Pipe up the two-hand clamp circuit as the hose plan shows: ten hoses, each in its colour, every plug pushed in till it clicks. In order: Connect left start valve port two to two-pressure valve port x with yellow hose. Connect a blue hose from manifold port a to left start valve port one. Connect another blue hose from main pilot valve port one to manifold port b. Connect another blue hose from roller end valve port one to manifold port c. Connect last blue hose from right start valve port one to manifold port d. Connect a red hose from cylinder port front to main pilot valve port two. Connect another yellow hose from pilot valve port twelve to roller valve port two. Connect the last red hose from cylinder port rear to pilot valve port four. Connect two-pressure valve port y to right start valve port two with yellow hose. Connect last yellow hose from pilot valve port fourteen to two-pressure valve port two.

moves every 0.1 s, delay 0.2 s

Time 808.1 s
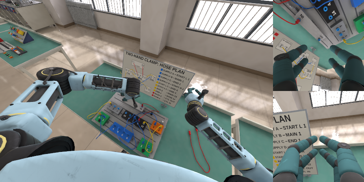C554 R585608341531522593592518465003t519490631i519510631m481509631r481490631e611598226 L490632337486592536406500466051t518534631i519466631m481466631r481534631e423566309

R425433512528455496500e509490512
R417443497523450492500e510488512
R413459482517447487500e509488513
R417480469509445482500e508488513
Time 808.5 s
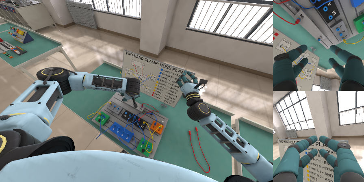C554 R563586348489491599597520513003t519490631i519510631m481509631r481490631e614594231 L490632337486592536406500466051t518534631i519466631m481466631r481534631e423566309

R427502460500447476500e507489513
R444521456492452471500e505490513
R465539458485460466500e504491514
R488549463480469462500e502493514
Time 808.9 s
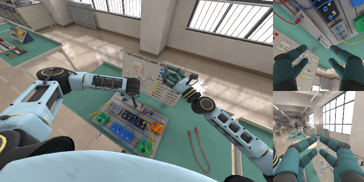C554 R534580336430491571571497570003t519490631i519510631m481509631r481490631e617589235 L490632337486592536406500466051t518534631i519466631m481466631r481534631e423566309

R510552469477478460500e502493515
R529550475475487459500e501493515
R543544482475495460500e502493514
R551535486477502462500e500494514
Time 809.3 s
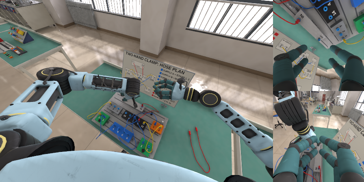C554 R530598323417541538538492592003t519490631i519510631m481509631r481490631e618587239 L490632337486592536406500466051t518534631i519466631m481466631r481534631e423566309

R553526490480506466500e500495513
R551517491483509470500e499496512
R546510493486510474500e499497510
R538505494489510479500e499497509
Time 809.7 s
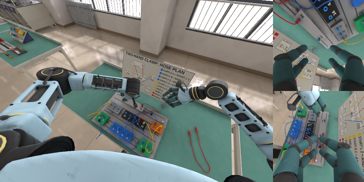C554 R551612318448583522540500592003t519490631i519510631m481509631r481490631e618585243 L490632337486592536406500466051t518534631i519466631m481466631r481534631e423566309

R528502495492508484500e499498507
R516500496e499499505
R507500497498502495500
hold
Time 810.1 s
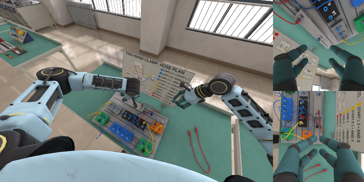C554 R563614317468593517549500587003t519490631i519510631m481509631r481490631e618584244 L490632337486592536406500466051t518534631i519466631m481466631r481534631e423566309

hold
hold
R502504498499495499500t500492500i500508500m500508500r500492500 L505493497497496499500t500492500i500508500m500508500r500492500
R506510496499489497500t500491500i500509500m500510500r500491500 L512485494493490497500t500488500i500512500m500512500r500488500
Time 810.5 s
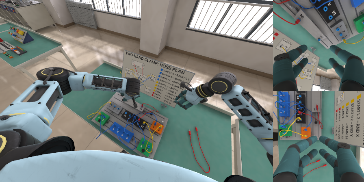C554 R563614316470594517549500587003t519490631i519510631m481509631r481490631e618584245 L490632337486592536406500466051t518534631i519466631m481466631r481534631e423566309

R511518493498479495500 L523473490488482494500t500488500i500512500m500512500r500488500
R516525490498471493500 L532464487484476491500t500488500i500513500m500512500r500488500
R522532487498464491500i500502500 L540455484481470487500t500497499i500506499m500505499r500495499
R526538485499459489500 L545450483478466482500t500486495i500522491m500522492r500478492
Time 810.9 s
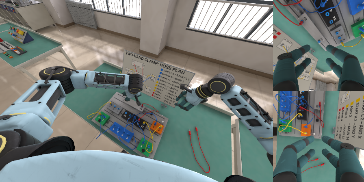C554 R567620314472596508528500596020t519481631i519518631m481518631r481482631e619583244 L497624334487597522414500449026t518521631i519478631m481478631r481522631e429565311

R528541484500455488500 L546449482477465477500t500497500i500504500m500504500r500495500
R528543483501454488500 L544451481478467473500t500490497i500516494m500515495r500485494e507501501
R530546482503453490500 L540458481479470469500t500503503i500494504m500495504r500506504
R532549481504453491500 L536464482480475465500t500493497i500511495m500512495r500488495
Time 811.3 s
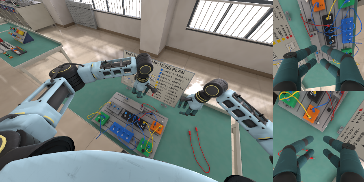C554 R575633310482598497482499598021t519481631i519519631m481519631r481481631e619582242 L512609328505600497439501421006t518513629i519490628m481490628r481510628e435565312

R534552482504453493500 L531473483482480464500t500505502i500491503m500493503r500507503
R536555482504453494500 L526480486486484466500r500506502
R538558483504454496500 L519487489490488472500
R538559484504455498500 L513491492494492479500t500502501i500495502
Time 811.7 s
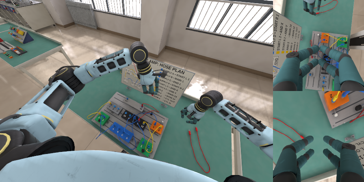C554 R590654303496600495425500567022t519481631i519519631m481519631r481481631e622581237 L528595321552583482468500405007t518513630i519490629m481489629r481510629e429572309

R535556486503461498500 L507495495497495488500r500502501
R530549489503468498500 L502498497499498494500
R522538492503478499500
R515527495503487499500
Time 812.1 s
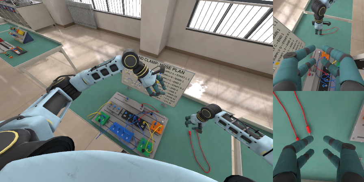C554 R603674299499600498402500522022t519481631i519519631m481519631r481481631e621583234 L532593319568571483475500403014t518515631i519485631m481486631r481515631e425577306

R506515497
hold
R499500499
R499499499500500500500
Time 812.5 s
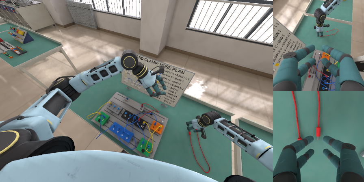C554 R607682297500600500401500511022t519481631i519519631m481519631r481481631e620585234 L532593319569571483475500403014t518515631i519485631m481485631r481515631e425578306

hold
hold
R499507501500502500500
R499515501500504500500
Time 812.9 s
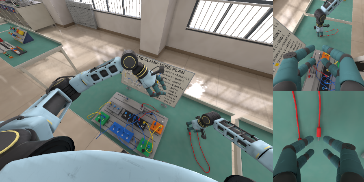C554 R607682297500600500401500511022t519481631i519519631m481519631r481481631e620585234 L532593319569571483475500403014t518515631i519485631m481485631r481515631e425578306

R499519501500504500500
R499518500500503500500
R499515500
R499512499501501499500t500506500i500495500m500494500r500505500
